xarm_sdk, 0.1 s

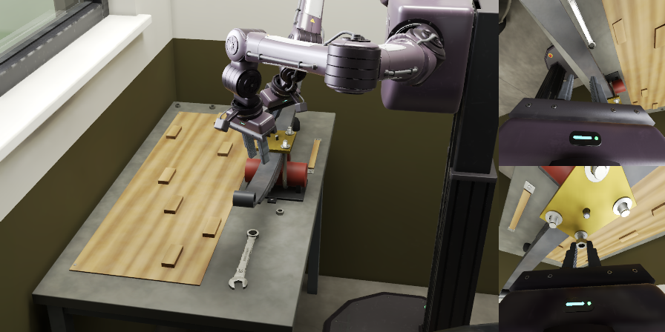R 441 -41 188, 35 -28 -89, 64 77 1, 18. L 408 288 254, -14 -20 -97, 83 -56 0, 32. Base. Camera 153 1669 988, 17 -86 -48, -98 -19 -1
right.set_servo_cartesian([441.4, -41.3, 188.0, 179.6, 26.6, 140.0])
right.set_gripper_position(138)
left.set_servo_cartesian([407.9, 288.5, 253.7, 179.9, 14.0, 55.6])
left.set_gripper_position(245)
base.move(0.0, 0.0, 0.0)

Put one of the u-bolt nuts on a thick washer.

right.set_servo_cartesian([440.6, -40.7, 185.9, 179.6, 26.5, 140.0])
right.set_gripper_position(0)
left.set_servo_cartesian([408.0, 288.6, 253.5, 179.9, 14.0, 55.6])
base.move(-0.1, 0.1, 0.0)
